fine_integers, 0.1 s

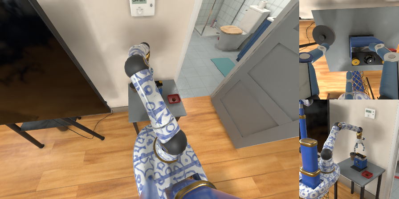R 617 -59 872, 0 0 -100, -70 -71 0, 110, tips 0 -63 146, 54 31 146, -54 31 147. Base. Camera 7 127 1476, 53 -19 -83, -34 -94 0
61719,-5851,87229,29021,-11910,-24,10974,0,-6318,14645,5435,3112,14642,-5440,3139,14674,0,0,0

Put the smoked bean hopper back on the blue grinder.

64381,-1165,86001,29084,-11782,-24,11129,0,-6371,14636,5528,3151,14630,-5540,3187,14660,-7,5,2
